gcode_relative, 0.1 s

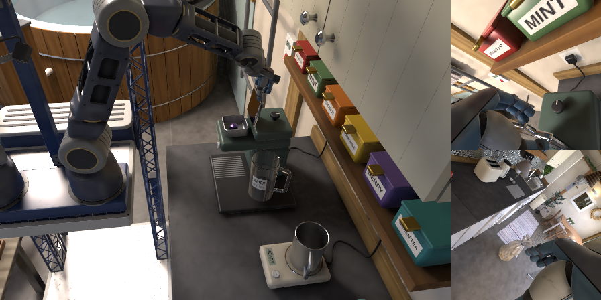R 516 84 1471, 0 0 -100, 100 0 0, 81, tips 13 -10 103, 18 89 104, 3 90 105, -11 90 102. L 52 638 1248, 0 0 -100, 77 -64 0, 33, tips 13 -17 105, 20 -63 106, 5 -62 105, -9 -34 56. Camera 936 361 1851, -72 14 -68, 15 99 4

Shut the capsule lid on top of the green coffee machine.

T2 G91 G1 X-0.4 Y-15.0 Z0.4 A0.0 B0.0 C0.0 S33.2
